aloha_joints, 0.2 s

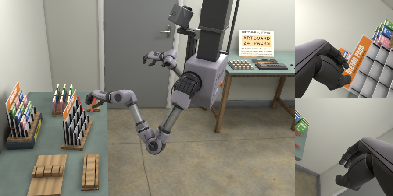R joints 9 26 132 11 -69 0, 537 -354 295, 55 -21 -80, 83 24 51, 26, tips 15 27 124, 22 67 125, 5 68 125, -13 67 122, -33 69 110. L joints 9 26 131 11 -68 0, 538 355 294, 55 21 -81, -83 24 -50, 14, tips 15 -32 124, 22 -62 125, 5 -61 125, -12 -62 122, -31 -63 110. Torso joints 463. Base. Camera -343 1540 1189, 36 -79 -50, -89 -44 6
[0.152, 0.447, 2.294, 0.199, -1.195, -0.005, 0.15, 0.015, -0.032, 0.124, 0.022, -0.062, 0.125, 0.005, -0.061, 0.125, -0.012, -0.062, 0.122, -0.031, -0.063, 0.110, 0.150, 0.447, 2.302, 0.195, -1.201, -0.001, 0.27, 0.015, 0.027, 0.124, 0.022, 0.067, 0.125, 0.005, 0.068, 0.125, -0.013, 0.067, 0.122, -0.033, 0.069, 0.110, 0.463, 0.000, 0.000, 0.000]

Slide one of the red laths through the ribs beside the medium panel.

[0.155, 0.443, 2.292, 0.196, -1.197, -0.008, 0.15, 0.015, -0.032, 0.124, 0.022, -0.063, 0.125, 0.005, -0.061, 0.125, -0.012, -0.062, 0.122, -0.031, -0.062, 0.109, 0.152, 0.449, 2.300, 0.197, -1.200, 0.000, 0.27, 0.015, 0.026, 0.124, 0.022, 0.067, 0.125, 0.005, 0.067, 0.126, -0.013, 0.068, 0.122, -0.033, 0.069, 0.110, 0.463, 0.014, -0.030, 0.102]
